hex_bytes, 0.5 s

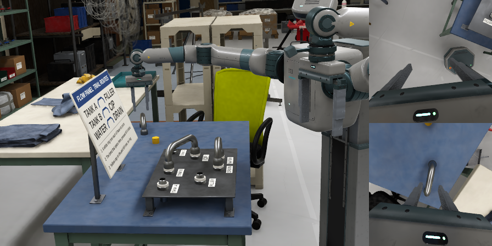R -249 609 2404, 0 100 0, -99 0 -17, 52. L 329 375 1221, 0 100 0, -36 0 93, 128. Base. Camera 725, -1 28 96, 100 5 0

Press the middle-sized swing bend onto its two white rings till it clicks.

8447CC95880580086D971800800800800800800000800800800
